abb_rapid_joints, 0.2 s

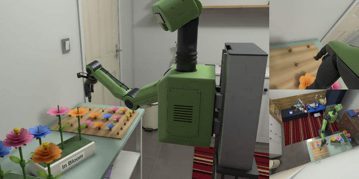R joints 53 28 70 -93 35, 667 -455 165, 3 5 -100, 62 -78 -2, 57, tips 15 -3 124, 15 96 125, 6 43 74, -10 40 66. Torso joints 595. Base. Camera 1 764 643, 28 -91 -30, -96 -29 -1
MoveAbsJ [52.7,28.3,69.6,-92.7,34.7], vmax, fine, tool0;
g_MoveTo 57.5;
Set_thumb [15.1,-2.8,124.4];
Set_index [15.1,96.1,125.2];
Set_middle [6.4,43.3,74.2];
Set_ring [-10.1,40.5,66.2];
Set_torso [595.4];
Set_base [0.0,0.0,0.0];

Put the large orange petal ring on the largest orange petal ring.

MoveAbsJ [46.8,30.1,70.5,-89.6,42.5], vmax, fine, tool0;
g_MoveTo 57.9;
Set_thumb [15.2,-3.0,124.3];
Set_index [15.1,96.4,125.1];
Set_middle [6.4,43.4,74.3];
Set_ring [-10.1,40.5,66.4];
